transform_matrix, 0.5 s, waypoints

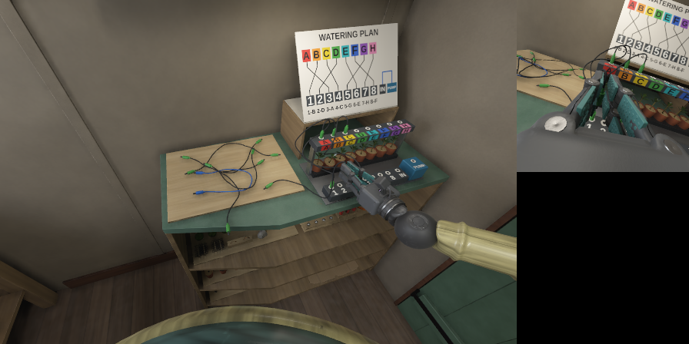R 674 -151 1035, 81 58 -7, 58 -81 0, 10. Base. Camera 130 15 1521, 70 14 -70, 20 -98 0
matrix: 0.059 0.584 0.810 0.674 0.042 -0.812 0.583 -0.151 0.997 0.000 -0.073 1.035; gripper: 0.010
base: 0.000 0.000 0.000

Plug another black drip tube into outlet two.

matrix: 0.003 0.547 0.837 0.714 0.003 -0.837 0.547 -0.162 1.000 0.001 -0.004 0.980; gripper: 0.000
